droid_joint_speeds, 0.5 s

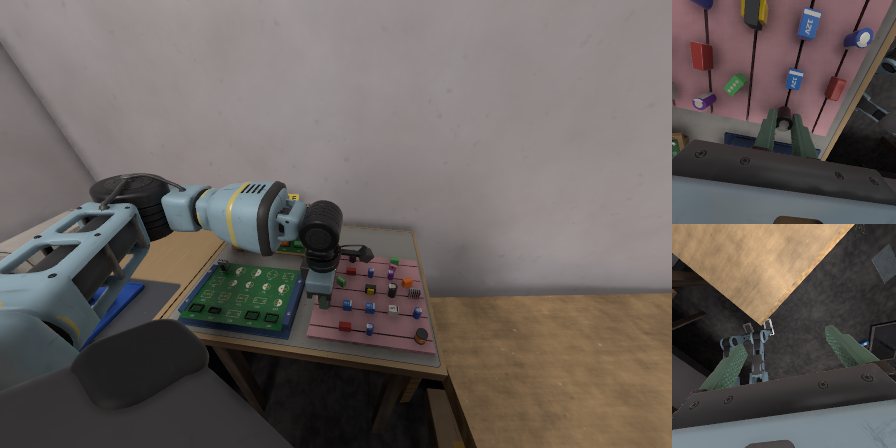R joints 132 80 -74 129 -69 111 -126, 341 -363 218, 0 0 -100, 0 -100 0, 110. L joints 116 53 -95 117 85 -84 -1, 451 235 26, 0 1 -100, -91 -41 -1, 20. Torso joints 382. Base. Head 32 36. Camera 198 46 468, 69 43 -59, 53 -85 0

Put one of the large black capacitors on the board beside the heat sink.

[-0.02, 0.01, -0.02, 0.01, -0.02, -0.02, -0.01, 0.00, 0.15, 0.06, 0.11, 0.03, 0.20, -0.17, -0.05, 0.90, 0.009, 0.000, 0.000, 0.000, 0.00, 0.00]
